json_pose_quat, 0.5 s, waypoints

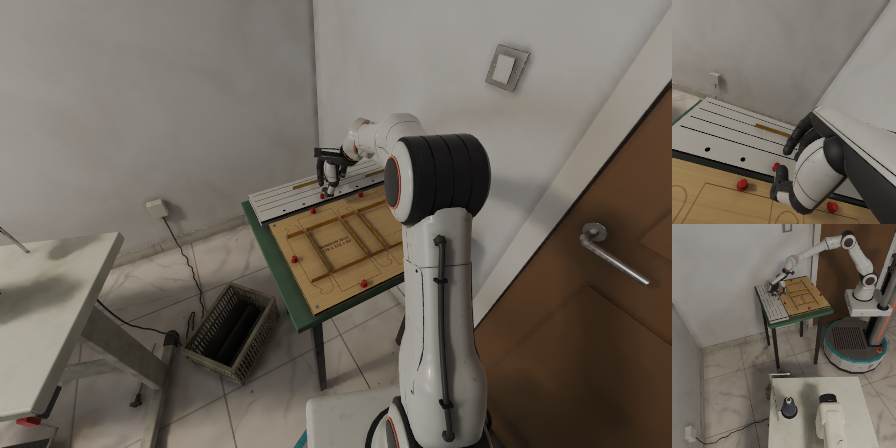R 777 81 864, -4 23 -97, 99 17 0, 9, tips 24 45 155, 25 89 156, 9 61 105, -14 57 94, -30 56 84. Base. Head -8 45. Camera 23 145 1459, 70 -10 -71, -14 -99 0
{"arm": {"position": [0.777, 0.081, 0.864], "rotation": [0.088, -0.641, -0.759, -0.074], "gripper": 0.009, "thumb": [0.024, 0.045, 0.155], "index": [0.025, 0.089, 0.156], "middle": [0.009, 0.061, 0.105], "ring": [-0.014, 0.057, 0.094], "little": [-0.030, 0.056, 0.084]}, "base": [0.000, 0.000, 0.000], "head": [-0.141, 0.786]}

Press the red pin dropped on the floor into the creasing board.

{"arm": {"position": [0.778, 0.081, 0.858], "rotation": [0.001, -0.642, -0.766, -0.003], "middle": [0.009, 0.062, 0.105]}, "head": [-0.143, 0.786]}
